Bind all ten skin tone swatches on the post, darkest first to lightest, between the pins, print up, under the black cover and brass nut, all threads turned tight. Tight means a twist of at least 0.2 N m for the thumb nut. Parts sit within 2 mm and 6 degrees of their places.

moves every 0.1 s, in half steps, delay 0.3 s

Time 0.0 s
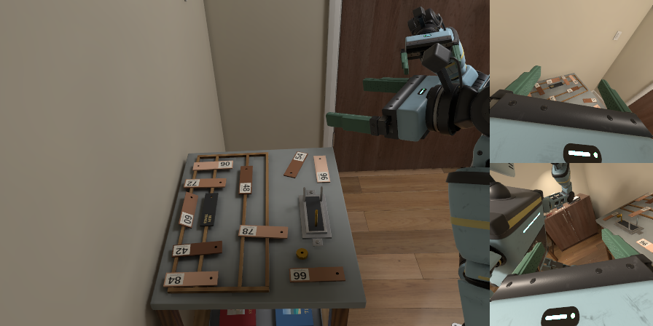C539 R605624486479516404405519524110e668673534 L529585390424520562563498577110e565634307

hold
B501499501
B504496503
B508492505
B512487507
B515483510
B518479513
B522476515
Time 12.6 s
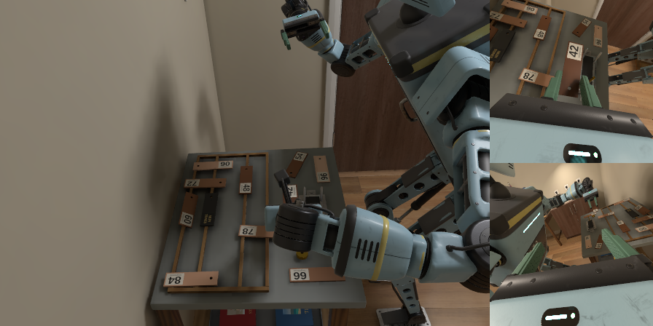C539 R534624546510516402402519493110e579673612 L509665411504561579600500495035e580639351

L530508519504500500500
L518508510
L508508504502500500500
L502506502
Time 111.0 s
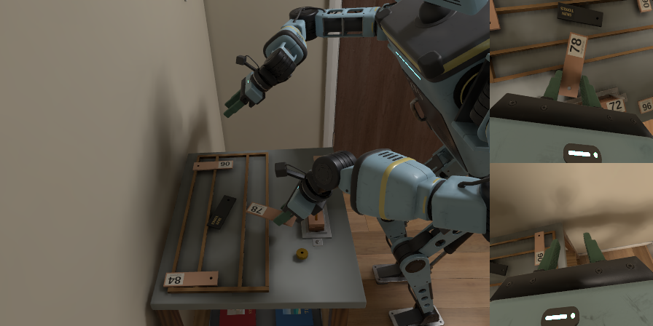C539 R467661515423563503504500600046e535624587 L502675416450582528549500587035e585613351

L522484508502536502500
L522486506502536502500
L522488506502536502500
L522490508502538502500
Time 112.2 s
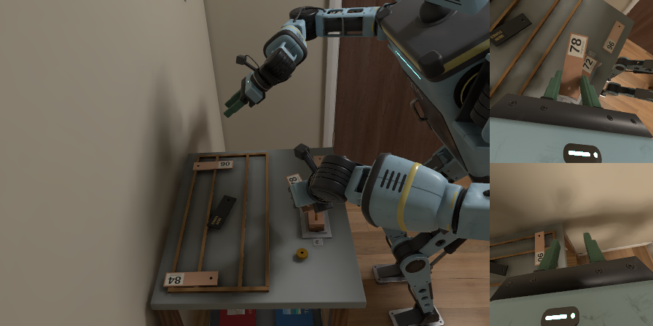C539 R467661515423563503504500600046e535624587 L517667420485578560597500524035e590614348

L514508502502520500500
L510514502502512500500
L504514500500508500500
L500508500
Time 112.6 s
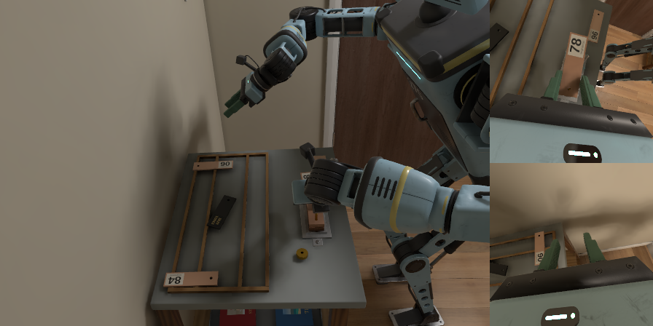C539 R467661515423563503504500600046e535624587 L521667421500577563600500500035e588615349

L500504500
hold
hold
hold
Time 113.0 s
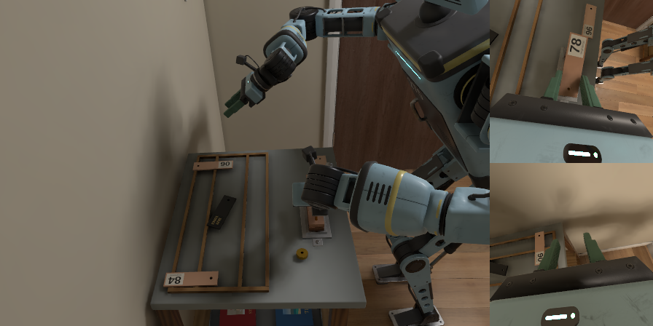C539 R467661515423563503504500600046e535624587 L523670421505577564600500493035e587616350

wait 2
L500502500
L500504498498500500500
L502506498
L502508498
L500512500
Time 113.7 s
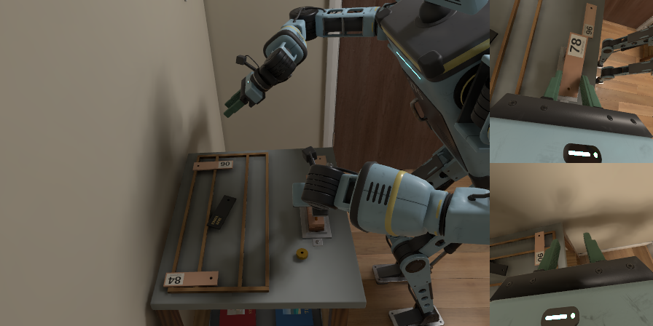C539 R467661515423563503504500600046e535624587 L523670421504577564600500493035e587616349

L498512500
L500512498
L500510498
L500510498
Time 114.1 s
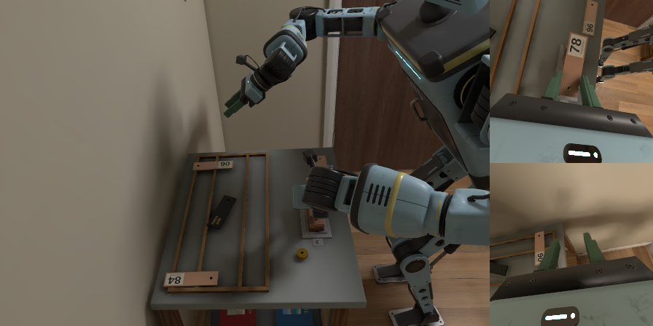C539 R467661515423563503504500600046e535624587 L523672421504577563600500493035e587616349

L500512498494500500500
L500514500488500500500
L500512500484500500500e486490506
L502514500484502500500e486488506
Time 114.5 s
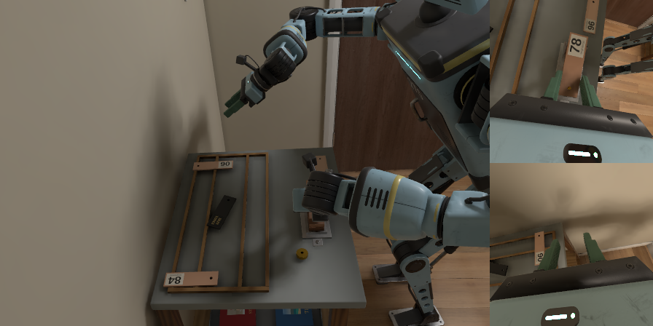C539 R467661515423563503504500600046e535624587 L523674421505577563600500493035e586617350

L500512500488502500500e490492504
L502512500e494496502
L502512500498500500500
L502512500
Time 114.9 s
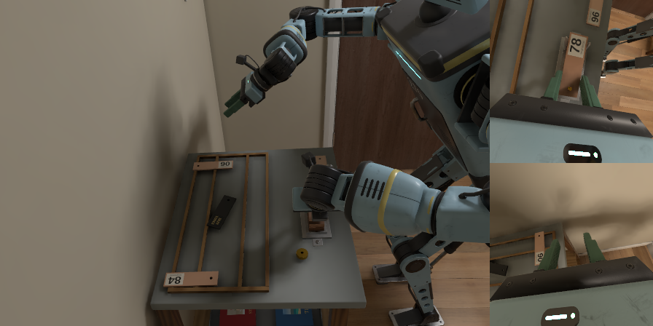C539 R467661515423563503504500600046e536624587 L523677421504583555600500493035e584615351

L502510500
L500500500500500500500
hold
hold
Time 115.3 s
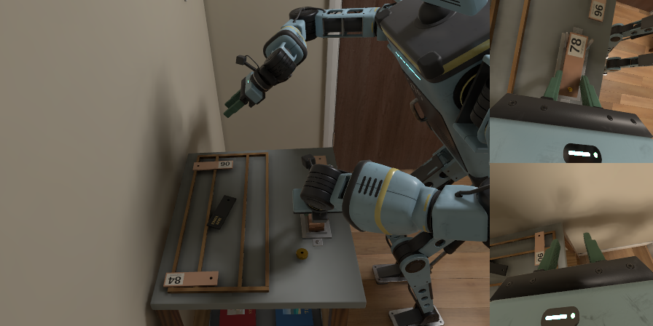C539 R467661515423563503504500600046e535624587 L523680421504585553600500494035e583615351

hold
hold
hold
L500500500500502500511
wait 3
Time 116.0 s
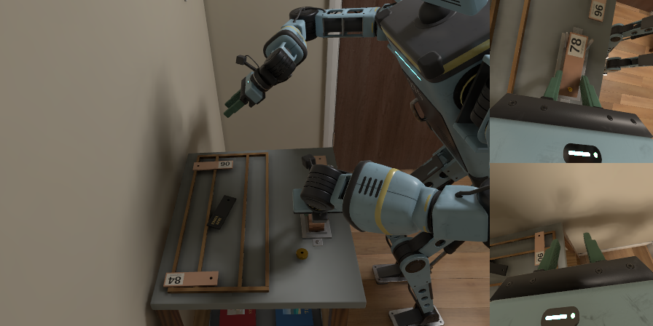C539 R467661515423563503504500600046e535624587 L523679421504585553600500494035e583615351

hold
L500486500
L498468498
L488448494502492500500
L474436487504480500500
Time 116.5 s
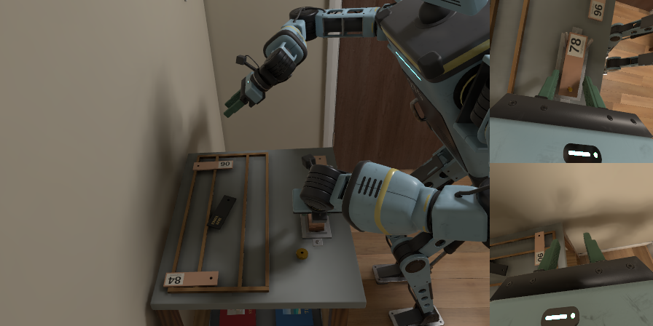C539 R467661515423563503504500600046e535624587 L523679421504585553600500493046e583615351

L460454479506472500500
L449484475508466500500
L445506475508464500500
L443510473506462502500
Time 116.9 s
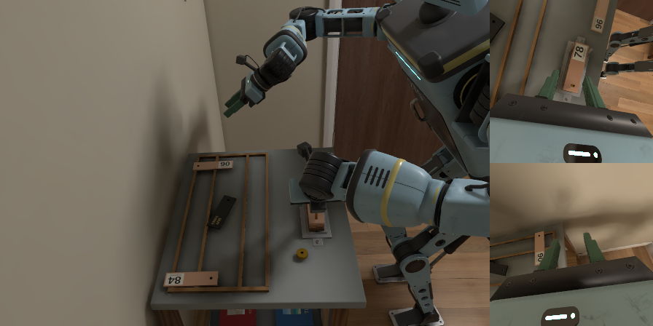C539 R467661515423563503504500600046e535624587 L519668419499584555600500502046e585613350

L443510473506462504500e498498500
L445510471508462504500
L445510471508462504500
L445510471506462504500
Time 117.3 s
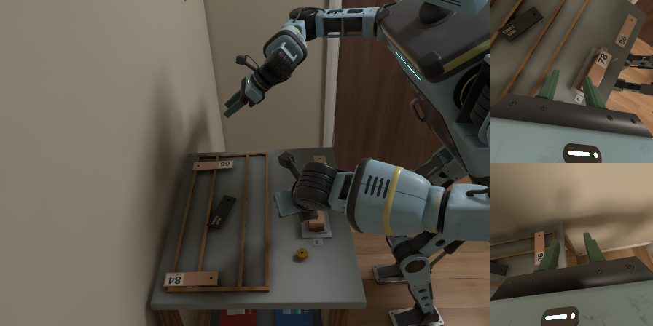C539 R467661515423563503504500600046e535624587 L509668414485581557597499526046e585614350

L443510471506464506500
L445510469506464506500
L445510467504462506500
L445510469504462506500
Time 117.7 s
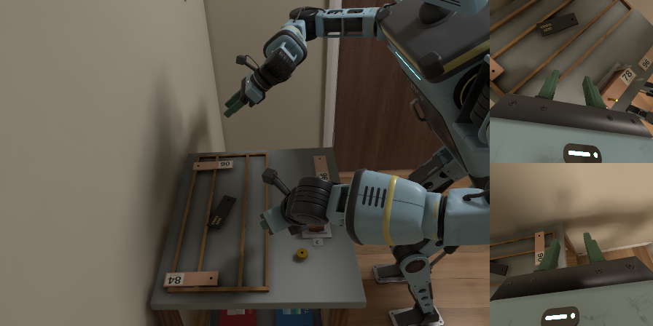C539 R467661515423563503504500600046e535624587 L495671407466577554584499554046e585614350

L445510469504462508500
L445510467504462508500e478488510
L445508467504462508500e476486513
L445508467504464508500
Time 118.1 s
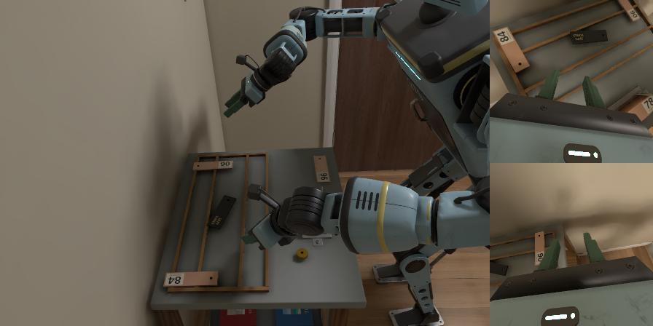C539 R467661515423563503504500600046e535624587 L483673401449573545566500575046e583615351

L447510465502462508500
L447508465502462508500
L449508467502464508500
L449510467502464506500e470516519
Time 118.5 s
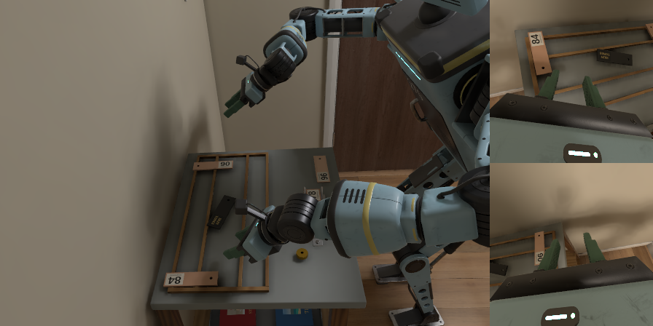C539 R467661515423563503504500600046e535624587 L471675394434569531542500591046e578613354

L455510471502468506500e476528515
L463506475500472506500e480528512
L474504481500478506500e486516510
L482502486500484504500e488514508
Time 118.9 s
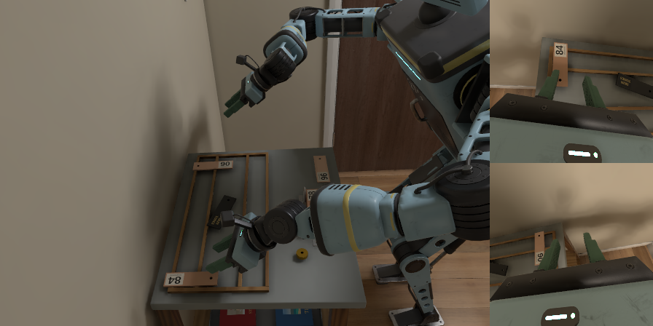C539 R467661515423563503504500600046e535624587 L460677387425565513517500599046e571613358

L490502490e494508504
L496502496
hold
hold
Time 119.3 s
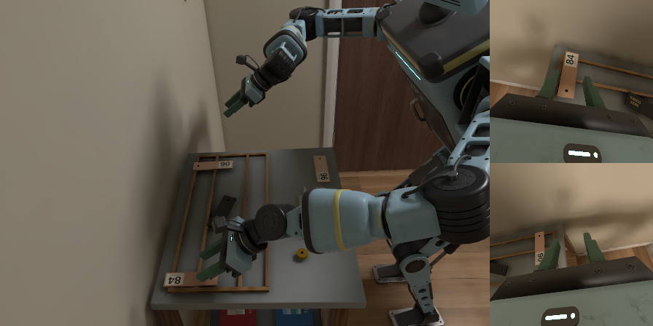C539 R467661515423563503504500600046e535624587 L455678383422562502503500600046e567618360

hold
L500510500
L500520500
L500528502
L500530502500502500500
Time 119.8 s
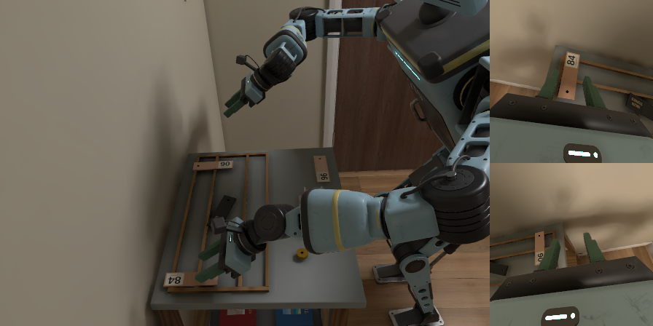C539 R467661515423563503504500600046e535624587 L455678383422562502503500600046e567618361

L498526500
L500518500
L500510500
hold
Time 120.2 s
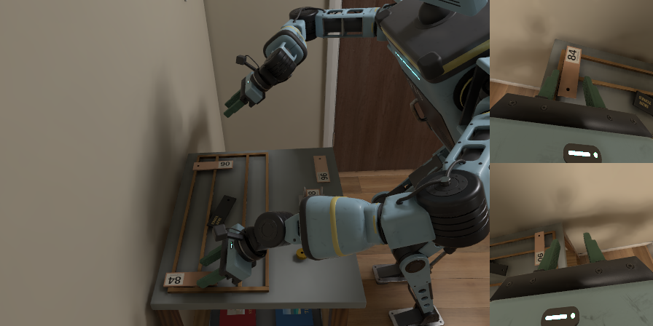C539 R467661515423563503504500600046e535624587 L455684383422562503504500600046e566621361

hold
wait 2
L500500500500500500460
L500500500500500500460
L500500500500500500461
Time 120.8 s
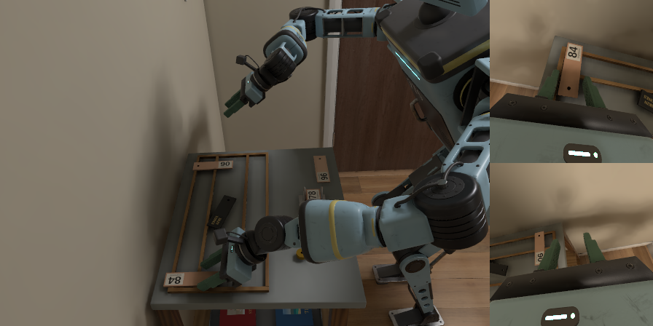C539 R467661515423563503504500600046e535624587 L455686383422562503504500600046e566622362

hold
L504492502500502500500
L510480506500508500500
L520472512500516502500
L535474523500526502500e530466479
